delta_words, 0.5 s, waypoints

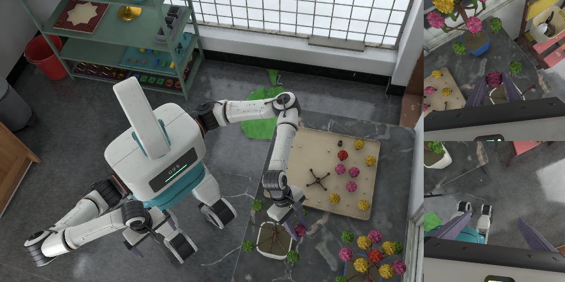R -373 1342 425, 0 100 0, -77 0 -64, 128. L 106 1426 462, 29 89 -35, -71 -4 -71, 40. Base. Camera 1671, -12 85 51, 99 14 0

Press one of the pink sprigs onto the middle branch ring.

R right 0 L left 5 up 11 away 2 tipnear 1 tipright 6 close 10 B500500500
